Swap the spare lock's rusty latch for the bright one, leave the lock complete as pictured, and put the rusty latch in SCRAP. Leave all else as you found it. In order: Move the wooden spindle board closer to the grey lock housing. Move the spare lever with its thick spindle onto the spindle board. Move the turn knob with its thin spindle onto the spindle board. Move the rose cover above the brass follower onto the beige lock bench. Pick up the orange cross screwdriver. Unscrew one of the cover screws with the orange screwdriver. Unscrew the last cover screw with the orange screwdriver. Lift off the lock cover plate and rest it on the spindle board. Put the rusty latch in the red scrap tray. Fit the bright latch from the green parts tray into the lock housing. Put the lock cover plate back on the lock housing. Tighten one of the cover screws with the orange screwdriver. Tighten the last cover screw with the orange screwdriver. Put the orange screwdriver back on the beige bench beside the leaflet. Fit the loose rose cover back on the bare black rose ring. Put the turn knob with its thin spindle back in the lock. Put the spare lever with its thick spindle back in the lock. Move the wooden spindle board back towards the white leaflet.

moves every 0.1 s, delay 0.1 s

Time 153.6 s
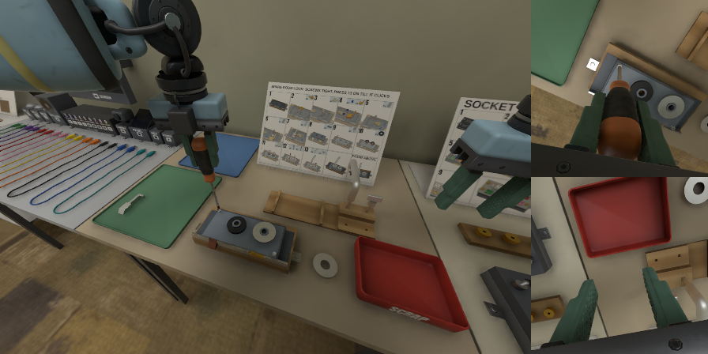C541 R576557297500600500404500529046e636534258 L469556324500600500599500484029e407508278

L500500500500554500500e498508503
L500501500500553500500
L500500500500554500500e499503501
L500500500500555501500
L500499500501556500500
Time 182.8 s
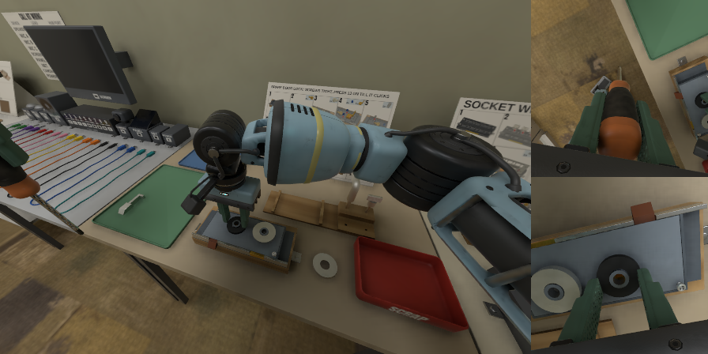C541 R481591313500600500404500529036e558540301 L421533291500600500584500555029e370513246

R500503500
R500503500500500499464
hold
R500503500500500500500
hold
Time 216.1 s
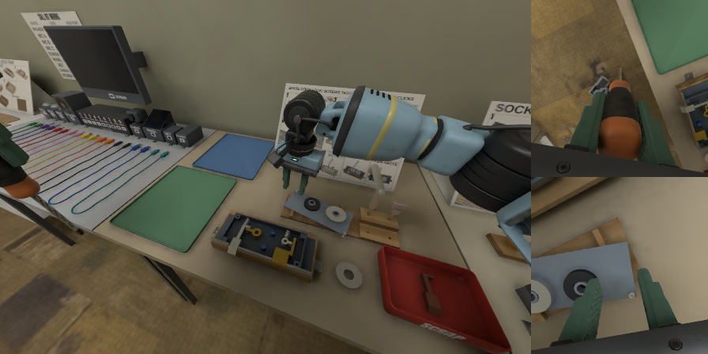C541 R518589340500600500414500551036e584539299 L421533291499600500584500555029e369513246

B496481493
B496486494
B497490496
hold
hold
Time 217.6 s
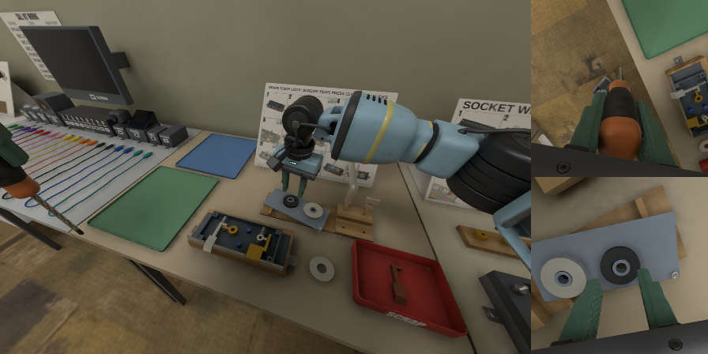C541 R518593340501600500414500551036e584540299 L421533291500600500584500555029e370513246

R498519499
R499513500
R500508500
hold
R500502500500500500464
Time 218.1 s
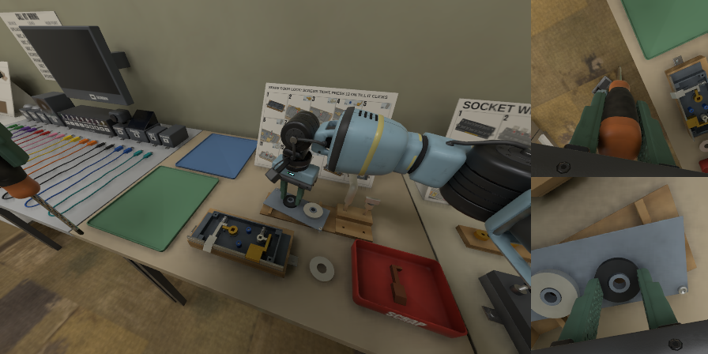C541 R517600340500600500414500552036e584544299 L421533291500600500584500555029e370513246

hold
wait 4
R500500500
R500497500
R500492500
R500487500
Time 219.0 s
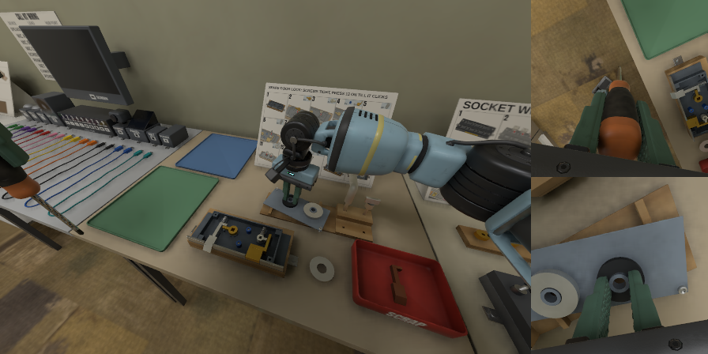C541 R517600340500600500414500552019e584544299 L421533291500600500584500555029e370513246

R500482499
R499478499
R493475498500498500500
R485473496500496500500
R475471489500494499500
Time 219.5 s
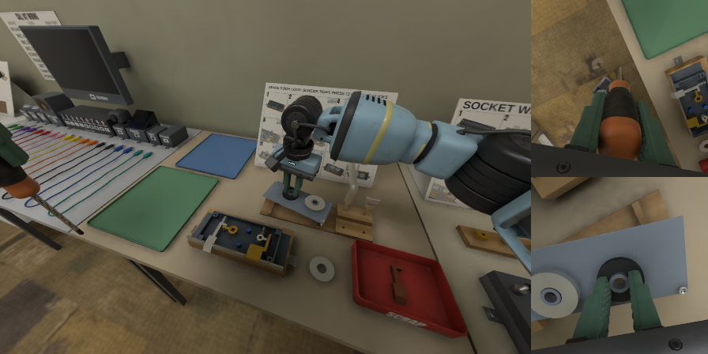C541 R516590339500600500414499551019e583540299 L421533291500600500584500555029e369513246

R467471482500492499500
R463482472500491500500
R463495465500492500500
R465504461499494500500
R467507459499494500500e482499501
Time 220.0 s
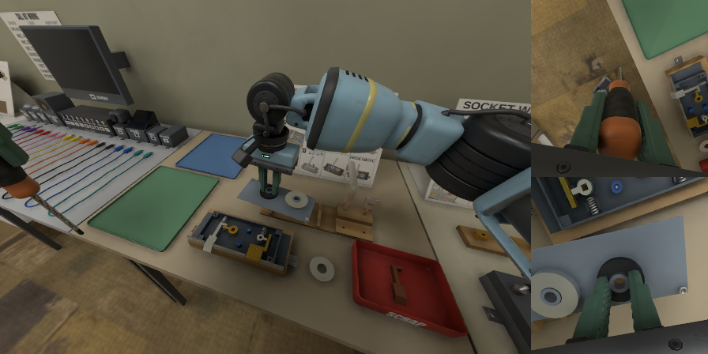C541 R499580327500600501408500538019e572534300 L421533291500600500584500555029e370513246

R469509458500494500500
R472508460500495500500
R479507470499497500500
R487504481499498500500
R494502491
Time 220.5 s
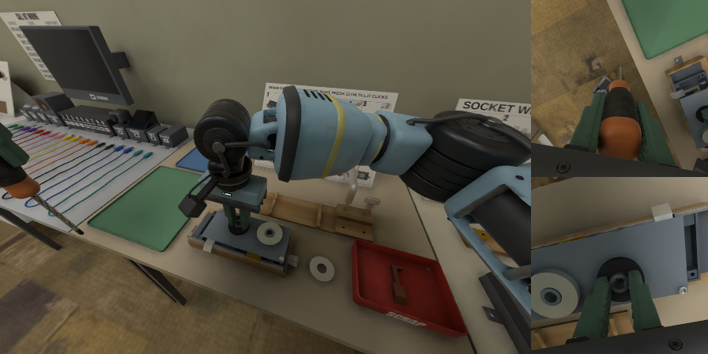C541 R484585307500600500405500530019e562535301 L421533291500600500584500555029e370513246

hold
R500499500
hold
hold
R499500505
R497501510
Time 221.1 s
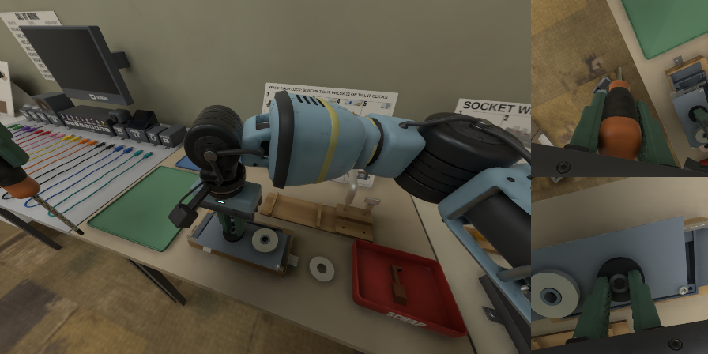C541 R482585304500600500404500529019e560535301 L421533291500600500584500555029e370513246

R495503513
R494504514
R495505511
R497506507
R501505502
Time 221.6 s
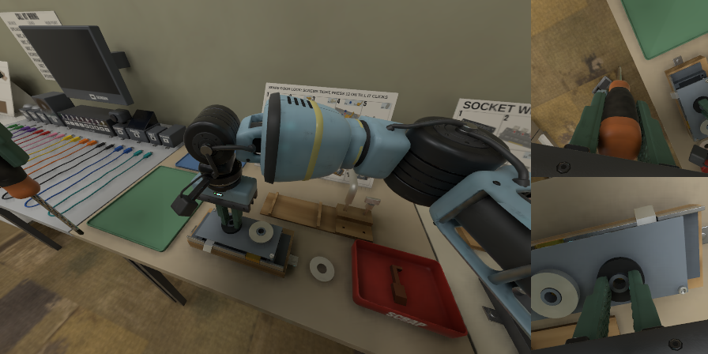C541 R479588311500600500404500529019e557537301 L421533291500600500584500555029e370513246

R503503500
R502501501
R499500503
R497499503
R496499500
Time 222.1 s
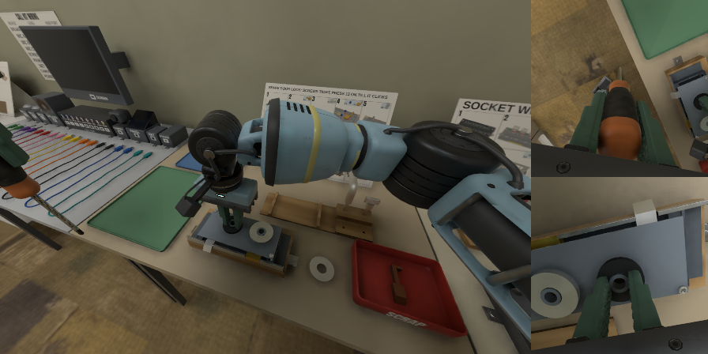C541 R480590312499600500404500529019e557538301 L421533291500600500584500555029e370513246

R496499497
R498499495
R501499495
R504499497
R505499500
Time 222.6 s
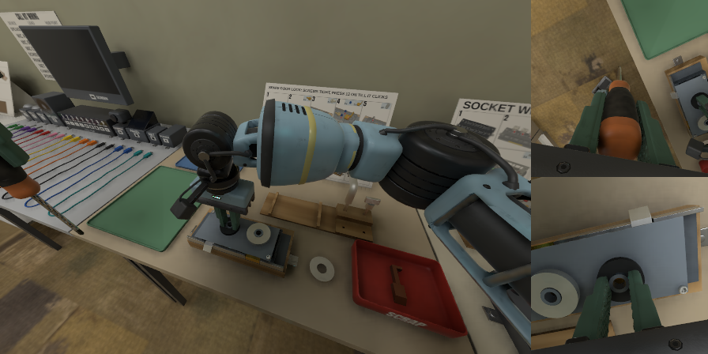C541 R478590311500600500404500529019e556538301 L421533291500600500584500555029e370513246

R504499502
R502499504
R499500504
R497500503
R495499501
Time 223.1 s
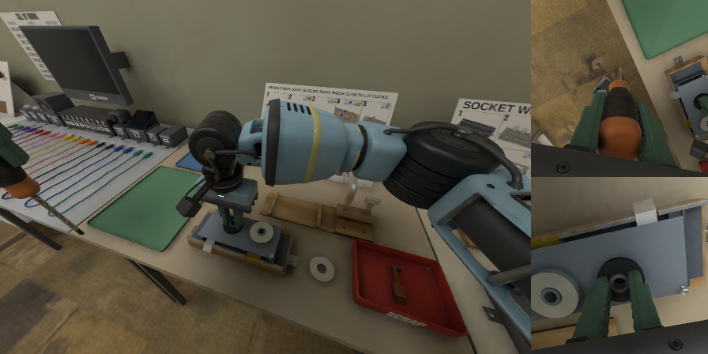C541 R480590312500600500404500529019e557538301 L421533291500600500584500555029e370513246

R496499497
R498499495
R501499495
R504499497
R505499500
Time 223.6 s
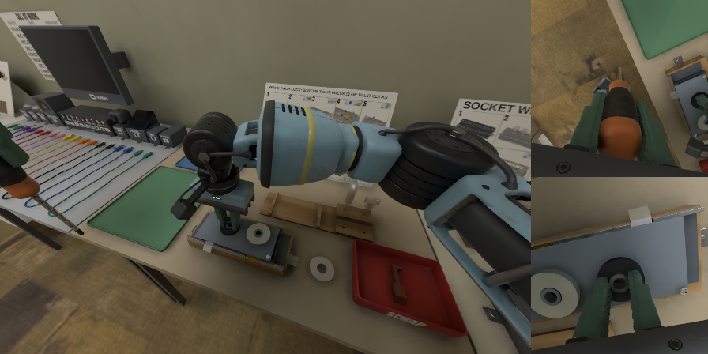C541 R478590311500600500404500529019e556538301 L421533291500600500584500555029e370513246

R504499502
R501499502
R498499502
hold
R499499500
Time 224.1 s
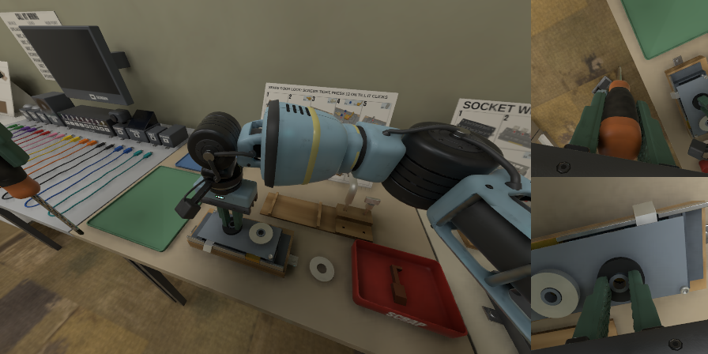C541 R479590311500600500404500529019e557538301 L421533291500600500584500555029e370513246

hold
hold
R500500500
R500502500
hold
hold
